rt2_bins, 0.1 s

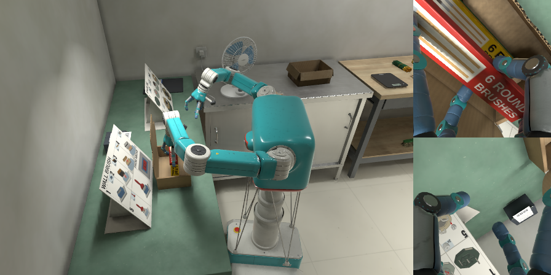R 460 -226 193, 47 19 -86, 81 30 50, 40, tips 0 -27 123, 92 0 112, 0 26 123, -92 0 112. L 515 60 123, 8 -9 -99, -97 -23 -6, 35, tips 0 25 123, 83 0 119, 0 -23 123, -86 0 117. Base. Camera 221 1138 1045, 9 -79 -60, -99 -10 -2

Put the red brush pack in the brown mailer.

0 130 129 127 127 128 130 174 128 128 128 128 128 128 128 128 128 128 128 128 128 128 126 128 128 128 215 128 128 128 128 128 128 128 128 128 128 128 128 128 128 128
